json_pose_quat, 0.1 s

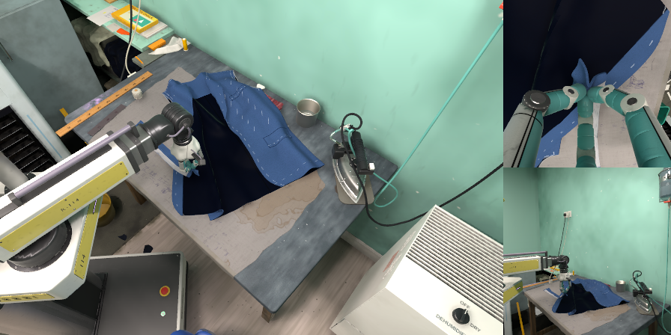R 408 304 899, 0 0 -100, -99 -16 0, 0, tips 0 -10 146, 5 6 145, -5 1 142. Camera 568 -354 1840, 5 56 -83, 100 -7 1
{"arm": {"position": [0.408, 0.304, 0.899], "rotation": [0.002, 0.761, -0.649, 0.002], "gripper": 0.000, "thumb": [0.000, -0.010, 0.146], "index": [0.005, 0.006, 0.145], "middle": [-0.005, 0.001, 0.142]}}

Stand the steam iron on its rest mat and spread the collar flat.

{"arm": {"position": [0.408, 0.305, 0.890], "gripper": 0.001, "thumb": [0.000, -0.003, 0.143], "index": [-0.002, -0.001, 0.140], "middle": [0.000, 0.001, 0.140]}}
